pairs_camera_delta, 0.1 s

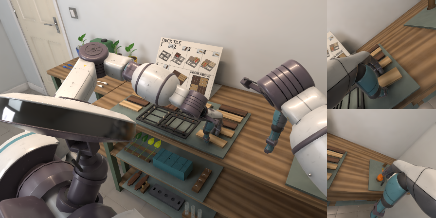R 354 83 674, 6 82 58, 86 -34 39, 119, tips 21 -14 152, 30 130 154, 6 130 155. L 215 117 1050, 6 82 57, -65 47 -60, 50, tips 21 -23 153, 30 -93 155, 6 -94 154. Base. Camera 753, -6 -82 -57

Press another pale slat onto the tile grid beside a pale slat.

R: position x=+0 y=+0 z=+0 thumb thumb_x=+0 thumb_y=+0 thumb_z=+0 index index_x=+0 index_y=+0 index_z=+0 middle middle_x=+0 middle_y=+0 middle_z=+0 | L: position x=+0 y=+5 z=+3 grip=+1 thumb thumb_x=+0 thumb_y=+0 thumb_z=-1 index index_x=+0 index_y=-1 index_z=+0 middle middle_x=+0 middle_y=+0 middle_z=+0 | base forward=+0 left=+0 turn_left=+0.0
